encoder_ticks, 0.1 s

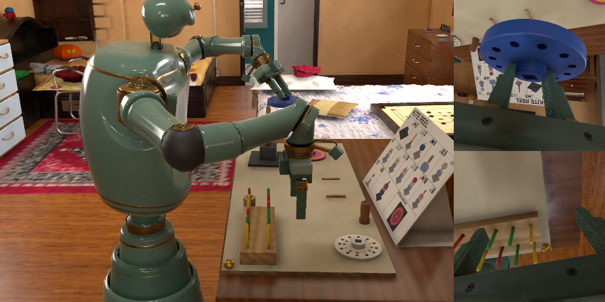R joints 93 66 -84 107 125 -113 75, 460 -348 180, -1 0 -100, 6 -100 0, 110. L joints 109 85 -92 134 102 -66 37, 451 277 282, 56 -36 -74, 55 84 1, 34. Torso joints 312. Base. Camera 381 -1464 730, -7 93 -35, 100 7 -3
3103,2796,1094,3264,3472,766,2896,110,3294,3015,1006,3574,3207,1298,2474,34,312,0,0,2048

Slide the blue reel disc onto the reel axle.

3103,2796,1094,3265,3472,766,2898,110,3324,3128,1048,3591,3343,1239,2373,0,312,0,0,2048
